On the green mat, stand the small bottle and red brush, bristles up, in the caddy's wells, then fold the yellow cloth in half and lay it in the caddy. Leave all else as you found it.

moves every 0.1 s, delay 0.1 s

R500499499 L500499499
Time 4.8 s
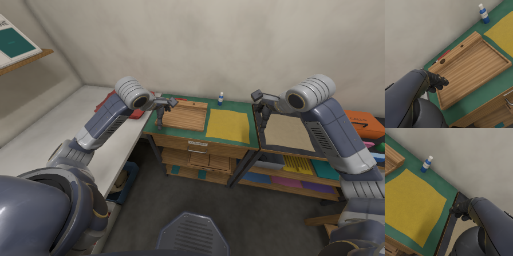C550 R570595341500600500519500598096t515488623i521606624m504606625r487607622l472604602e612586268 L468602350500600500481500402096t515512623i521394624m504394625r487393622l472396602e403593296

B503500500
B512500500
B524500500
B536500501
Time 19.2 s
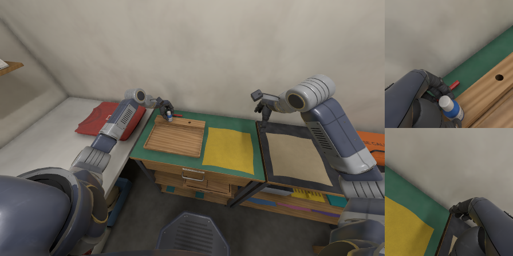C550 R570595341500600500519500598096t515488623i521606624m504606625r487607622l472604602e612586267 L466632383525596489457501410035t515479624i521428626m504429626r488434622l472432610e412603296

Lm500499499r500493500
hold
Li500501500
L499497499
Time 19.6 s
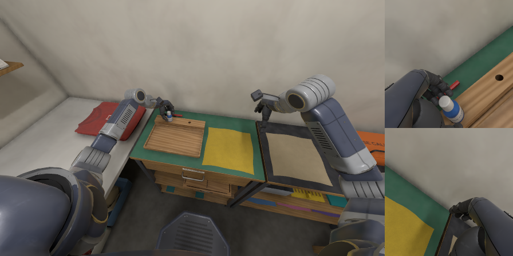C550 R570595341500600500519500598096t515488623i521606624m504606625r487607622l472604602e612586267 L466632383525596489457501410047t515484624i521422626m504423625r488423622l472420610e412603296

L497489500
L495480501
L493473502e493484509
L493470502
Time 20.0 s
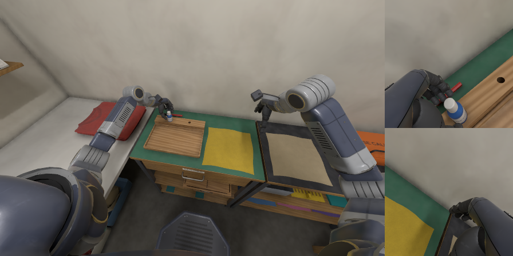C550 R570595341500600500519500598096t515488623i521606624m504606625r487607622l472604602e612586267 L465627384525596489457501410046t515484624i521423626m504423625r488422622l472420610e411601297

L493474501
L496481501
L498490500
hold
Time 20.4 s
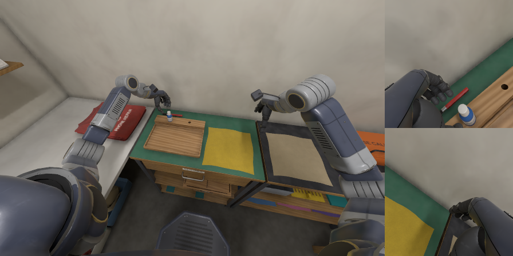C550 R570595341500600500519500598096t515488623i521606624m504606625r487607622l472604602e612586268 L462617385525596489457501410046t515484624i521423626m504423625r488422622l472420610e409595300

hold
L500499499
hold
Lt500501500i500498500m500501500
Lt500507501i498490501m500512495r500507498l501502500
Lt500517501i496483501m501528477r501526485l503519496
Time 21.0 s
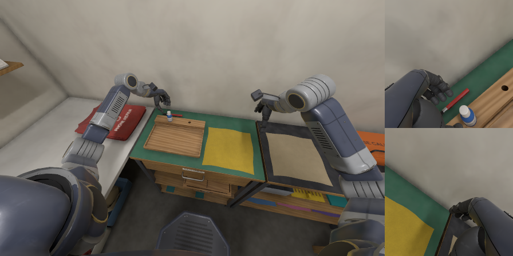C550 R570595341500600500519500598096t515488623i521606624m504606625r487607622l472604602e612586268 L462616385525596489457501410047t515485624i521422626m504424625r488422622l472420610e409595300

Lt500523500i495477499m502529462r502536465l507538479
Lt500520498m502519459r502528452l506536461
Lt500512498i497489497m501505476r502512461l505521458
Li499496498m500503490r501502483l501505474
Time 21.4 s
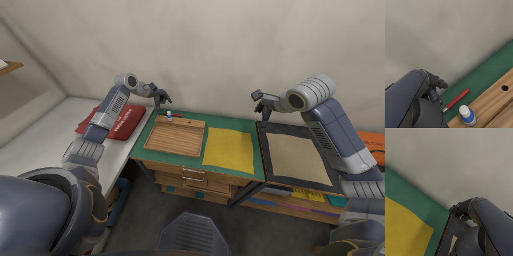C550 R570595341500600500519500598096t515488623i521606624m504606625r487607622l472604602e612586268 L462616385525596489457501410067t515509624i516398625m506455582r490460579l479460580e409595300

Lm500501495
Lt500501500r500500498l500500497
Li500499500r500500498
Lr500500498l500500498
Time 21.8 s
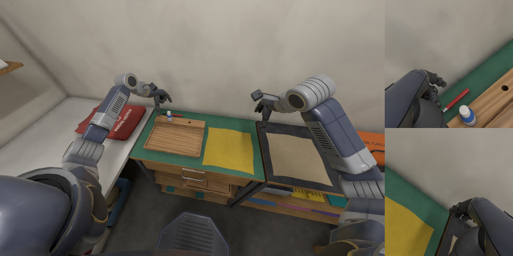C550 R570595341500600500519500598096t515488623i521606624m504606625r487607622l472604602e612586268 L462616385525596489457501410072t515512623i515395623m506456575r490460569l479462563e409595300

Lr500500498
Ll500500498
Lt500497501i500502501r500499499l500499498
L499502502t500488502i500510502
L498505507t500487501i500511501
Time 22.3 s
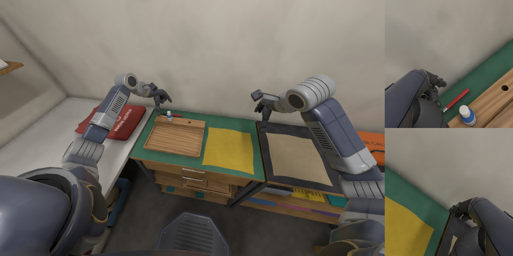C550 R570595341500600500519500598096t515488623i521606624m504606625r487607622l472604602e612586268 L462616385525596489457501410072t515512623i515394624m506456575r490460566l479462561e409595300

L497507510499498498500t500488500i500512500
L496508512499495496500t500491500i500506499
L495511515498493495500t500489500i500509500
L494514518498492494500t500487500i500512500
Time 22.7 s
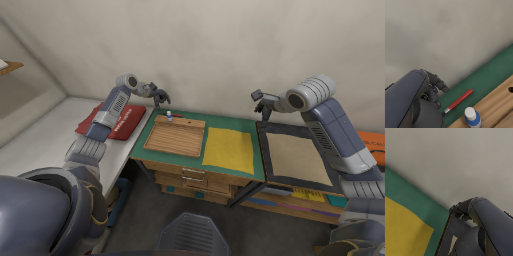C550 R570595341500600500519500598096t515488623i521606624m504606625r487607622l472604602e612586267 L461619389528595489460501408049t515497624i515410625m506456575r490460566l479461560e411595302

L495517521498491493500t500489500i500511500
L495519522498491492500t500490500i500510500
L496519519498491493500t500498500i500504500
L497517516498491494500t500503500i500501500
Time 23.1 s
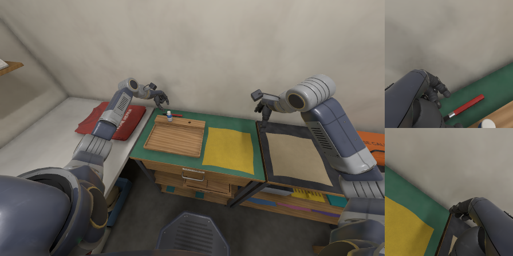C550 R570595341500600500519500598096t515488623i521606624m504606625r487607622l472604602e612586268 L459625397538592489471501404031t515484625i515421626m506456575r490460566l479461560e415595304

L499515512498492494500t500497500i500504500
L501513509499494495500
L502511505499496497500
L503508502500498499500t501490498i501511498m500500499r500500499l500500499
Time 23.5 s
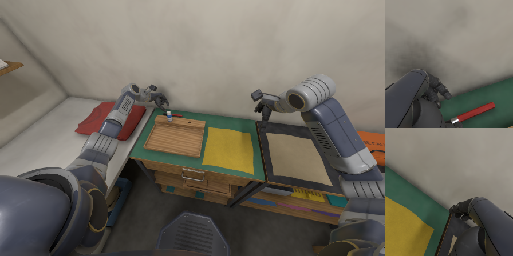C550 R570595341500600500519500598096t515488623i521606624m504606625r487607622l472604602e612586267 L459633405548587491483499401024t515481625i515426626m506456575r490460566l479461560e420596306

L502505500t500499500i499501500m501500500r499500500l501500500
L501502499t500501500i499499500
Ll500500501
hold
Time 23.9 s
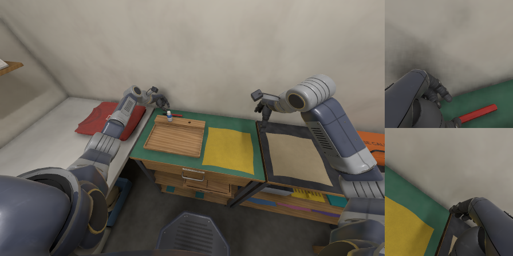C550 R570595341500600500519500598096t515488623i521606624m504606625r487607622l472604602e612586267 L460636406549587492485499401018t515476624i515430625m507456574r490460566l479461559e421597307

Lm499500500
L505507498
L511517497
L513520497e506504500
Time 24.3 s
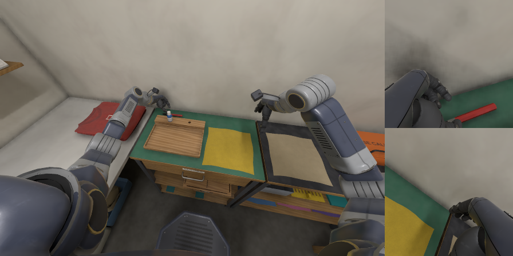C550 R570595341500600500519500598096t515488623i521606624m504606625r487607622l472604602e612586267 L460637406549587492485499401021t515478624i515428625m506456574r490460566l478461560e421597307

L510517497
L507513497
L506510497
L504505499
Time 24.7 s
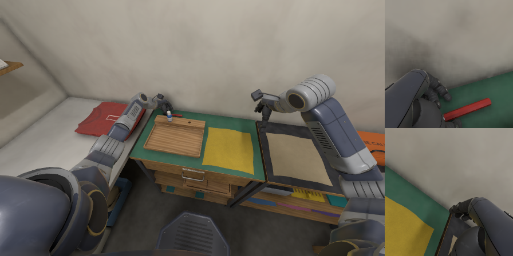C550 R570595341500600500519500598096t515488623i521606624m504606625r487607622l472604602e612586267 L465645405549587492485499401021t515478624i515428626m506456574r490460566l478461560e424599306

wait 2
Lt500498500i500502500
L501500498t500495500i500505500
hold
Lt500495500i500505500
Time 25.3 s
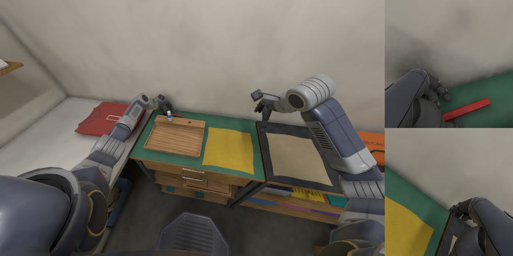C550 R570595341500600500519500598096t515488623i521606624m504606625r487607622l472604602e612586268 L466646405549587492485499401019t515478625i515430626m506457574r490460566l478461560e424600306

Lt500495500i500506500
Lt500495500i500506500
Lt500495500i500507500
Lt500496500i501508499
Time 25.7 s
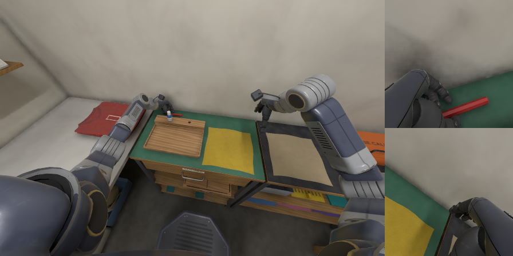C550 R570595341500600500519500598096t515488623i521606624m504606625r487607622l472604602e612586268 L466646405549587492485499401011t515471625i515434626m506457574r490460566l478461560e424600306

Lt500495500i501509499
Lt500495500i501508499
Lt499495500i500504500
Lt499496499i500504499l501500499
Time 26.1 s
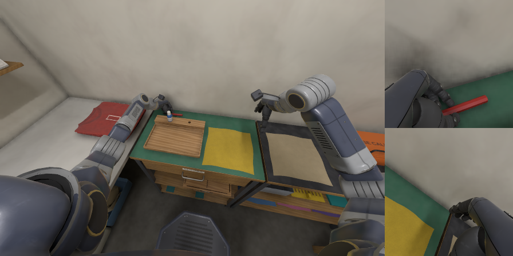C550 R570595341500600500519500598096t515488623i521606624m504606625r487607622l472604602e612586268 L466646405549587492485499401003t516467625i516441626m506457574r490460566l478461560e424600306

L500500499t500492497i501508497m500500497r501500497l501500497
L500499499i501509496
L500491499t500489497i502511497m500500497r500500497
L501480498t500490497i501508498m500500497r500500497l501500497
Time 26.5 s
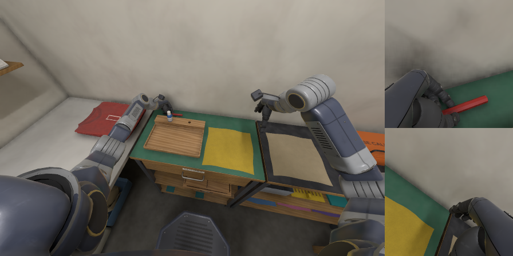C550 R570595341500600500519500598096t515488623i521606624m504606625r487607622l472604602e612586268 L466646405549587492485499401002t516467625i516443626m506456573r490460565l479461558e424600306

L503469496503503501500t501493498i501505499m500500497r500500497
L505464493506506502500m500500497r500500497
L506469492510508504500t501494499i501506498m500500497r500499498l500499499
L507477492512511505500m500500498
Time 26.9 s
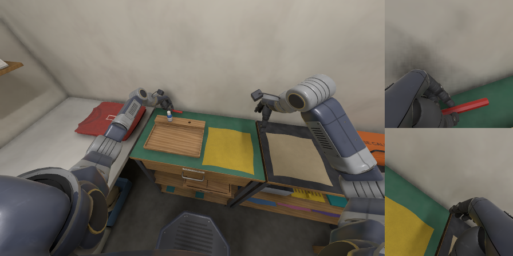C550 R570595341500600500519500598096t515488623i521606624m504606625r487607622l472604602e612586267 L467635403548588494481503402002t515466624i516442626m506456569r490460561l479461555e421599305

L507483492513512505500
L507485492513513505500
L507486492513513505500
L507486491513512504500
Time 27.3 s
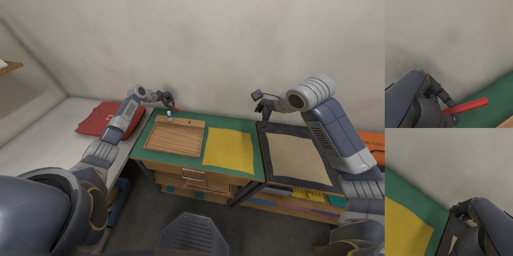C550 R570595341500600500519500598096t515488623i521606624m504606625r487607622l472604602e612586267 L470627401540592503463519409002t515467625i516443626m506456567r490459560l479460554e419601302

L508487490513512504500e496503495
L508488490512512505500e496501496
L508490490512512505500e498502497
L508491490513512505500
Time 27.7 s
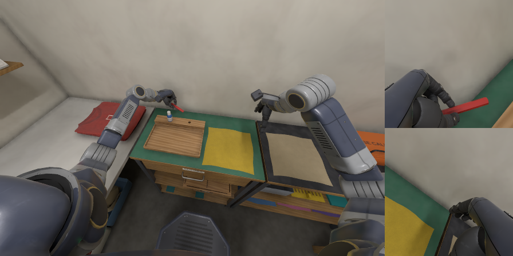C550 R570595341500600500519500598096t515488623i521606624m504606625r487607622l472604602e612586268 L473622398535593514446532422002t515467625i516443626m506456567r490459560l479460554e417603300

L509491490513512505500
L509491489513512505500
L509492489513513505500
L509493489513513505500
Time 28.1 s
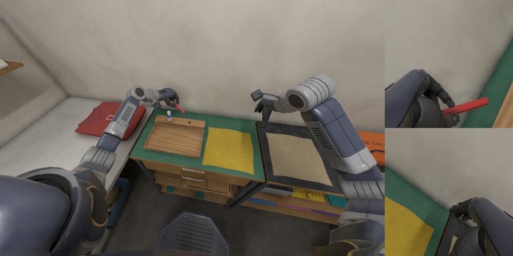C550 R570595341500600500519500598096t515488623i521606624m504606625r487607622l472604602e612586268 L477618394531591527430541441002t515467625i516443626m506456567r490459560l479460554e416605297

L509494489513512505500
L508495489513512505500
L508495489513512504500
L508496489513512505500
